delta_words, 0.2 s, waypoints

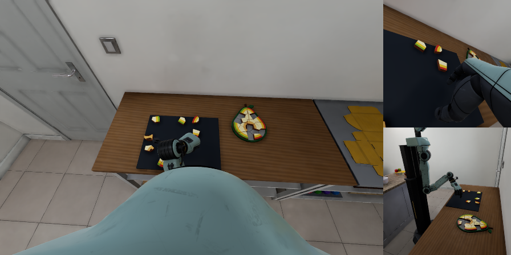R -20 721 339, -1 100 0, 61 0 79, 45, tips 19 12 149, 20 100 150, 8 52 89, -13 48 80. Base. Camera 1632, 0 83 55, 100 0 0

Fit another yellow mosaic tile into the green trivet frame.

R left 51 down 1 near 18 tipnear 1 ccw 6 open 1t500500500i500500500m500500500r500500499 B500500500
